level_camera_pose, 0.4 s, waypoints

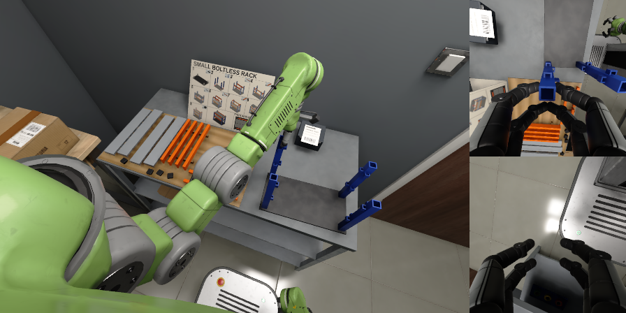R 249 1107 -30, 19 98 -8, -98 19 2, 40, tips 18 -28 147, 18 28 147, -18 28 147, -18 -28 147. L 150 534 447, -5 100 2, -29 1 -96, 17, tips 18 16 146, 18 -18 146, -18 -5 146, -18 5 146. Base. Head 20 55. Camera 1624, 0 82 57, 100 0 0
R562777243519598492402519502040t500500500i500500500m500500500r500500500 L537634362495600502471501404017t500500500i500500500m500500500r500500500 B500500500 E500500

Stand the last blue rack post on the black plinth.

L537639362495600502471500404001t500478489i500532484m500533478r500467477
